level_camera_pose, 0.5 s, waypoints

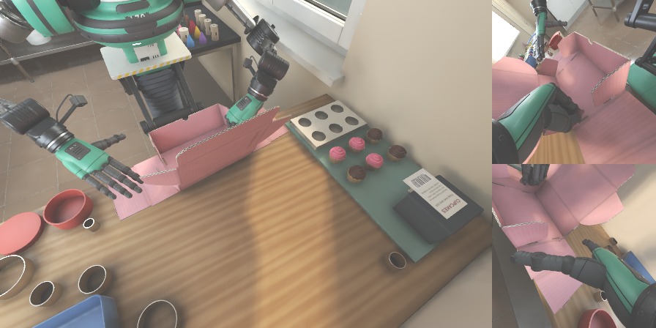R -351 500 317, 10 99 -5, 90 -11 -43, 96, tips 114 9 68, 27 143 97, 5 153 102, -17 145 97, -38 123 85. L -19 501 473, 6 99 -8, 87 -1 49, 0, tips 16 -39 124, 21 -51 126, 4 -50 122, -12 -48 120, -27 -48 109. Base. Camera 1397, 0 81 59, 100 0 0
R412625329510599495590489457096t500500500i500500500m500500500r500500500l500500500 L495625368506599492587499549000t500500500i500500500m500500500r500500500l500500500 B500500500

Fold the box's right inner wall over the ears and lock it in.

R418636328495600502590506456096t500500501l500500501 L495626368505600492587499550000t504464481i497525488m501507498r501504498
